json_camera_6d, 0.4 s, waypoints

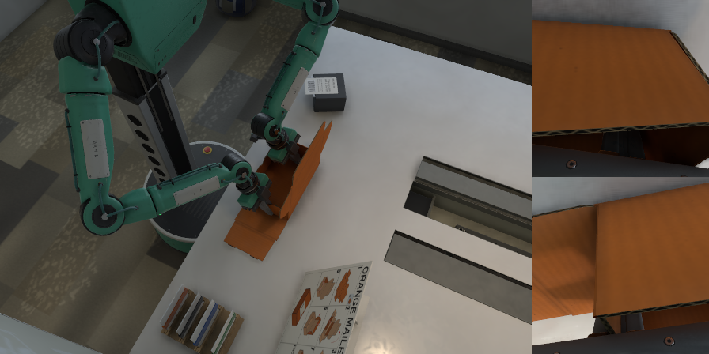R 12 104 1330, 47 61 63, 47 -78 41, 2. L 107 -56 1412, 51 45 73, 47 -86 20, 0. Base. Camera 1218, -3 -51 -86
{"right": {"position": [0.012, 0.104, 1.330], "rotation": [-0.745, -0.109, 0.658, 0.474, -0.781, 0.407], "gripper": 0.002}, "left": {"position": [0.107, -0.056, 1.412], "rotation": [-0.718, -0.246, 0.651, 0.472, -0.859, 0.196], "gripper": 0.000}, "base": [0.000, 0.000, 0.000]}

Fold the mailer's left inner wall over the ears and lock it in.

{"right": {"position": [0.013, 0.110, 1.341], "rotation": [-0.755, -0.105, 0.647, 0.475, -0.768, 0.430], "gripper": 0.000}, "left": {"position": [0.115, -0.052, 1.410], "rotation": [-0.666, -0.194, 0.721, 0.468, -0.860, 0.201], "gripper": 0.000}, "base": [0.000, 0.000, -0.001]}
